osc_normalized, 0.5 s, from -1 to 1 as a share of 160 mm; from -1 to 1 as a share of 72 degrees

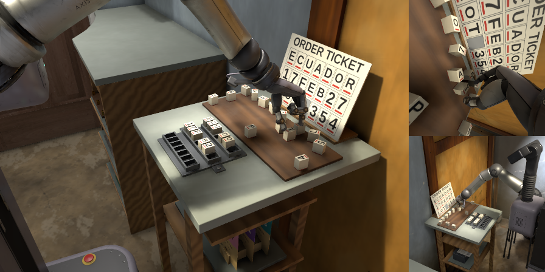R 625 -156 853, 3 -47 -88, 100 6 0, 22, tips 12 15 105, 13 63 105, 5 36 62, -8 34 56. Base. Camera 210 -701 1261, 28 78 -55, 93 -36 -2

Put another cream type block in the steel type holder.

[-0.005, -0.003, -0.076, 0.000, 0.000, 0.000, 0.46, 0.000, 0.000, 0.000, 0.000, 0.000, 0.000, 0.000, 0.000, 0.000, 0.000, 0.000, 0.000, 0.000, 0.000, 0.000]
